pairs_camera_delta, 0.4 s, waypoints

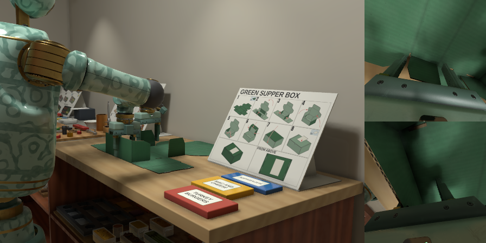R -223 121 1443, -4 99 11, 81 -3 58, 53. L -148 79 1626, 0 99 13, -72 9 -69, 90. Base. Camera 327, 0 -99 -13

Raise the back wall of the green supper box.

R: position x=+2 y=+10 z=+2 rotation rx=-0.6 ry=-0.1 rz=+1.1 grip=+1 | L: position x=-15 y=-17 z=-12 rotation rx=-0.4 ry=-0.1 rz=+0.6
